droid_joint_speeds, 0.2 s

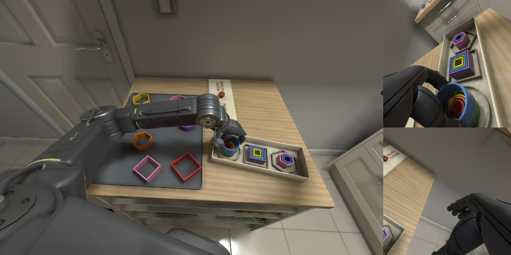R joints -6 124 23 118 -78 57 -136, 466 -294 321, 0 0 -100, 100 0 0, 81, tips 13 -10 103, 18 89 104, 3 90 105, -11 90 102, -24 88 86. L joints 61 32 -71 113 55 -66 20, 461 -10 64, 0 0 -100, -56 83 0, 59, tips 13 -4 104, 20 -76 105, 5 -76 105, -8 -35 47, -18 -35 43. Torso joints 704. Base. Head 18 51. Camera 126 23 529, 60 20 -77, 32 -95 0

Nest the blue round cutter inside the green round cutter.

[0.00, 0.00, 0.00, 0.00, 0.00, 0.00, 0.00, 0.00, 0.000, 0.000, 0.000, 0.000, 0.000, 0.000, 0.000, 0.000, 0.000, 0.000, 0.000, 0.000, 0.000, 0.000, 0.000, -0.12, 0.02, -0.04, -0.02, -0.15, 0.13, -0.02, 0.45, 0.000, 0.000, 0.000, 0.000, 0.000, 0.000, 0.000, 0.000, 0.000, 0.000, 0.000, 0.000, 0.000, 0.000, 0.000, 0.000, 0.000, 0.000, 0.00, 0.00, 0.00]
